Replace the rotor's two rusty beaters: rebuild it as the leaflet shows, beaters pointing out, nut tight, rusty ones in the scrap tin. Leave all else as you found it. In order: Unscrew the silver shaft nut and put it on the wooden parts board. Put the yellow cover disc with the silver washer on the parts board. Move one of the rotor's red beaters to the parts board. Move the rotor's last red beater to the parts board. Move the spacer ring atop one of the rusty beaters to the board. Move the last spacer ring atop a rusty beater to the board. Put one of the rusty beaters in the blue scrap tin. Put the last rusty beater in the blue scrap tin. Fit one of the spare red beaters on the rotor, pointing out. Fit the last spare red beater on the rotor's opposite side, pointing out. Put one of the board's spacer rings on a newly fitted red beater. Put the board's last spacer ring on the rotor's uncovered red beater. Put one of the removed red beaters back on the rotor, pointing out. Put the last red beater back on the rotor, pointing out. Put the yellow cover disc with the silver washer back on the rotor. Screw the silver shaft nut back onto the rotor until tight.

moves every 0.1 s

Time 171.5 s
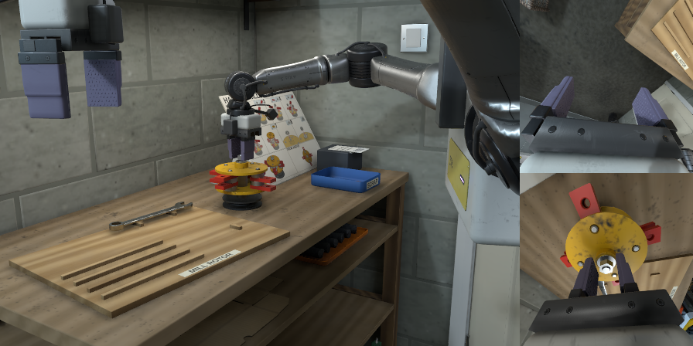C514 R491573585500600500582500443031e571516593 L456519390500600499522501598094e523471343

R500500500500440500500
R500500500500441499500
R500500500500441499500
R499500500500441500500e500500500
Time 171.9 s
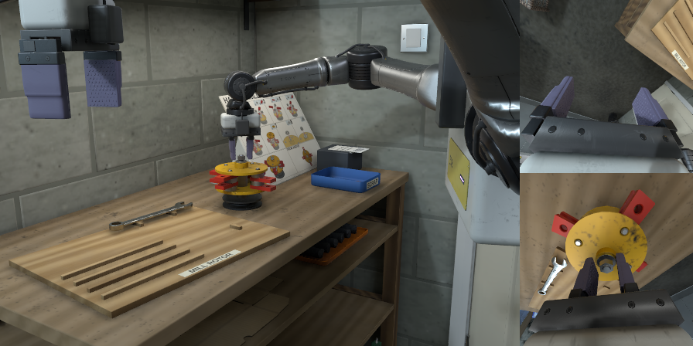C514 R490573585500600500597500526031e571517593 L456519390500600499522501598094e523471343

R500500500500441500500
R500499500500441500500
R500501500500444500469
R500500500500464500500
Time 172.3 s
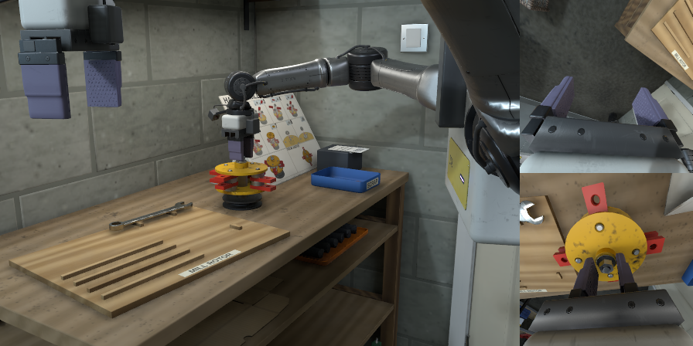C514 R490573585500600500548500588031e571518594 L456519390500600499522501598094e523471342

hold
R500500500
hold
hold
